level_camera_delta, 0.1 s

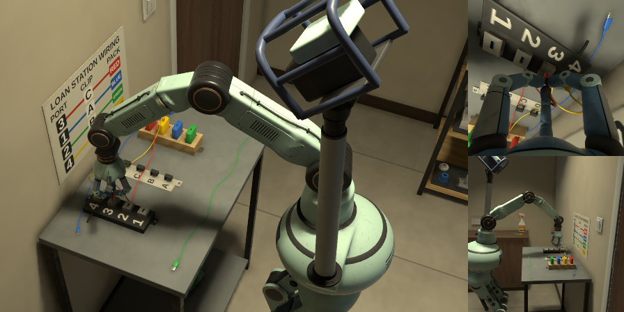R -289 1369 1201, 1 100 0, -93 1 37, 7, tips 0 -11 133, 11 6 133, -10 6 133. Base. Camera 1435, 4 70 71, 100 -5 0

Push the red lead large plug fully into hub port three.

R500500500500500500493t500504497i494497496m506496496
